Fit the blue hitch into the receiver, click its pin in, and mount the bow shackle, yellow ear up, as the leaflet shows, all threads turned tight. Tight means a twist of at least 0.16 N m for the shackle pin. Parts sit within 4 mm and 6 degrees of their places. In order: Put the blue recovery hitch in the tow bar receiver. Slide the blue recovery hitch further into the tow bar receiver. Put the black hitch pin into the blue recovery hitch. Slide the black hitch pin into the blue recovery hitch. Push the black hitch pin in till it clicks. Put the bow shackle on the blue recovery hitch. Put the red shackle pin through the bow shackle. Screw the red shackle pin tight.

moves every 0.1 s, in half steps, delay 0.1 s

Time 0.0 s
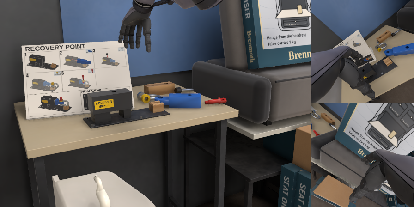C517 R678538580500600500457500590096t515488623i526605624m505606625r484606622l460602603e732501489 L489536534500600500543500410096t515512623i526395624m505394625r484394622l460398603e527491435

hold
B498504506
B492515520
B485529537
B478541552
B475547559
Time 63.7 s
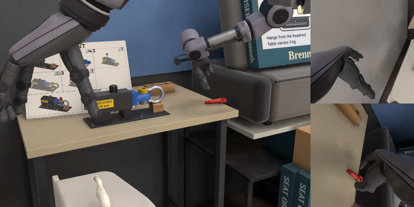C517 R555587590545587481507518598027t515516624i523573626m505544573r489540566l473537559e605511551 L463537364500600500600500491096t515512623i526395624m505394625r484394622l460398603e568491347

R538510520496504486500t502525494i498478493m500500497r500500497l500500498
R522506509499502491500t500501500i500501500m500500501r500500499l500501500
R509504505m500500501r500500501l500500501
R503502503i501514504m500500502
R502500501500500500500
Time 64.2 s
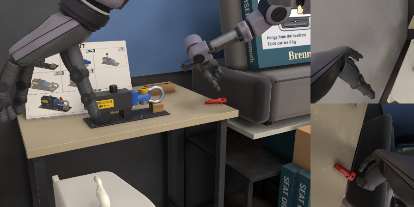C517 R566589595555580475514521597017t515524624i522569625m505543574r489540565l473538559e605509556 L463536364500600500600500491096t515512623i526395624m505394625r484394622l460398603e568491347

hold
hold
hold
R499510502494500500500
R503520503486500498500
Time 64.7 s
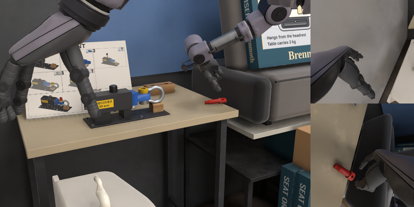C517 R566590595555579474514523596022t515521624i523572626m505543574r489540566l473537560e605509556 L463536364500600500600500491096t515512623i526395624m505394625r484394622l460398603e568491347

R510532501482500499500
R518542495482500499500
R520542489487500500500
R516532488496500501500t500502500i500498500
R511518491t500505500i499495500
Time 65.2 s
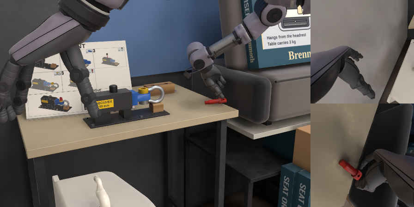C517 R570600593556575464514534593021t515521624i523572626m505543574r489540566l473537560e602510555 L463536364500600500600500491096t515512623i526395624m505394625r484394622l460398603e568491347

R506506495i499495500
R501502498t500504500i499494500
Rt500504500i499494500
Ri499494500
Rt500504500i499494500
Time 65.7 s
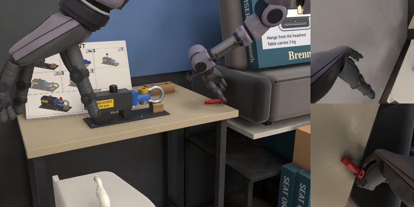C517 R571601592556575464514534593012t515527624i522564626m505543574r489540566l473537560e602510555 L463536364500600500600500491096t515512623i526395624m505394625r484394622l460398603e568491347

Rt500504500i499494499
Rt500504500i499494500
Rt500504500i500494500
Rt500504500i500495500
Rt500499500i499494499
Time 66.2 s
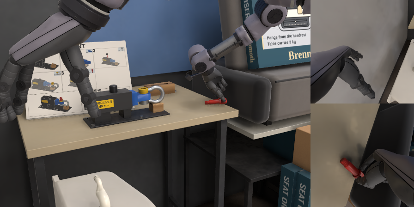C517 R571601592556575464514534593003t515532624i521556626m505543574r489540566l473537560e602510555 L463536364500600500600500491096t515512623i526395624m505394625r484394622l460398603e568491347

Rt501507498i500492497m500500499r500500499l500500499
Rt502515495i499486494m500500497r500500497l500500497
Rt502519494i499486493
R500500500t501512496i499492496m500500497r500500497
Rt501508498i499495498m500500497r500500497l500500498
